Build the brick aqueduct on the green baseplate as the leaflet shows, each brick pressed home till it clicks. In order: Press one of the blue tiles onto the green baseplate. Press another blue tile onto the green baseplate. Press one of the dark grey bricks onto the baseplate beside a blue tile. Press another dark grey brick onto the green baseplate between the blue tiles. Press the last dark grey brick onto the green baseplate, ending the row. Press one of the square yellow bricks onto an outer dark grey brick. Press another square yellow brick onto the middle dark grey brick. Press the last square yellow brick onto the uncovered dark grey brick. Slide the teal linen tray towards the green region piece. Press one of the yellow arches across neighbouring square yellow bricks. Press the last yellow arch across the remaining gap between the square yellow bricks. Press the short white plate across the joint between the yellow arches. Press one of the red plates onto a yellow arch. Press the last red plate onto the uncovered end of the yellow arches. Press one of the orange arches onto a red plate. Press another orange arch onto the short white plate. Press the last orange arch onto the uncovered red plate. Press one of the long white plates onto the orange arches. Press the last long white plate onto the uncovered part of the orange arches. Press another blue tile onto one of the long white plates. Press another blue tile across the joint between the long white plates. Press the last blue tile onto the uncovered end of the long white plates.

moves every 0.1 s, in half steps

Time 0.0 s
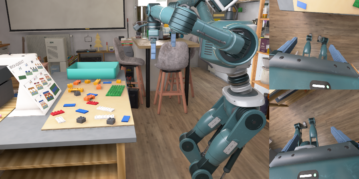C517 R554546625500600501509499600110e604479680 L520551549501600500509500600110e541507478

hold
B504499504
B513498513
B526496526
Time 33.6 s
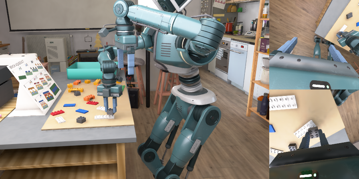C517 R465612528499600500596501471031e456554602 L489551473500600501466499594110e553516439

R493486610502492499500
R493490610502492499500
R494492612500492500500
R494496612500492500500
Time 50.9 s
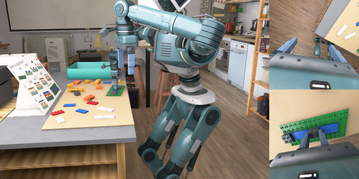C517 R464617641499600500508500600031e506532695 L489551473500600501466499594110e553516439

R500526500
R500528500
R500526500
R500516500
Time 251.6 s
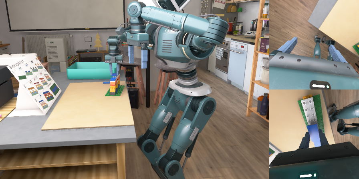C517 R463595641499600500600501492031e483536713 L500552499500600501458499591110e567516470

R500510500
R499510498
R500508497
R502504496
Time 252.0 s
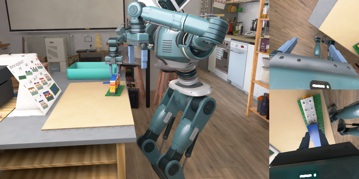C517 R463596641499600500600501492031e483537713 L500552499500600500458500591110e567516470

R504502495
R505502496
R502506499
R500508500
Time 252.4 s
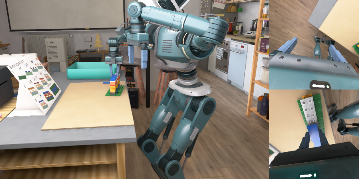C517 R463596641499600499600501492031e483537713 L500552499500600500458499591110e567516470

R497510500
hold
hold
hold
R502506499
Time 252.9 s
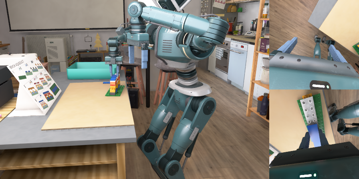C517 R463597641499600499600500492031e483537713 L500552499500600501458499591110e567516470

R503504498
hold
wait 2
R503502498
R502506499
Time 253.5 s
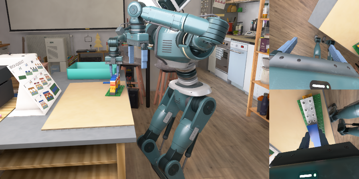C517 R463596641499600500600501492031e483537713 L500552499500600500458500591110e567516470

R500508497
hold
hold
R502506499
R503504498
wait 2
R504504495
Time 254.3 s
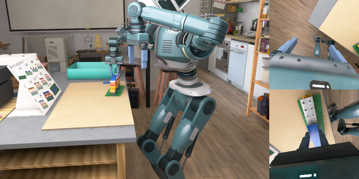C517 R463597641499600500600501492031e483537713 L500552499500600500458500591110e567516470

R502504493
R504504495
R504504499
hold
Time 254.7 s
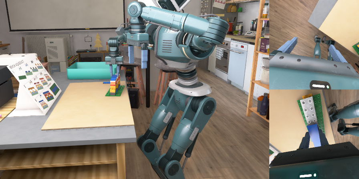C517 R463597640499600500600501492031e483537713 L500552499500600500458500591110e567516470

R502504503
R500504503
R498504504
R496504501
